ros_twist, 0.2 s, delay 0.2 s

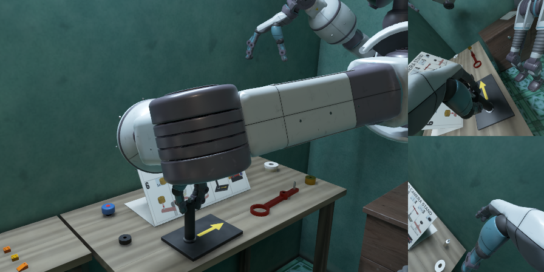R 592 -382 468, 0 0 -100, 100 0 0, 119, tips 21 -14 152, 34 130 154, 9 130 155. L 545 250 127, 0 0 -100, 21 98 0, 21, tips 22 -37 153, 34 -80 154, 9 -77 154. Camera 33 1043 627, 48 -82 -31, -86 -51 1

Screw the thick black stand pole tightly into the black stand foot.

right_twist: {linear: {x: 0.000, y: 0.000, z: 0.000}, angular: {x: 0.00, y: 0.00, z: 0.00}}
right_gripper: {position: 0.119}
right_thumb: {thumb_x: 0.000, thumb_y: 0.000, thumb_z: 0.000}
right_index: {index_x: 0.000, index_y: 0.000, index_z: 0.000}
right_middle: {middle_x: 0.000, middle_y: 0.000, middle_z: 0.000}
left_twist: {linear: {x: -0.003, y: -0.004, z: -0.001}, angular: {x: -0.01, y: 0.02, z: -2.15}}
left_gripper: {position: 0.006}
left_thumb: {thumb_x: 0.000, thumb_y: 0.000, thumb_z: 0.000}
left_index: {index_x: 0.000, index_y: 0.000, index_z: 0.000}
left_middle: {middle_x: 0.000, middle_y: 0.000, middle_z: 0.000}
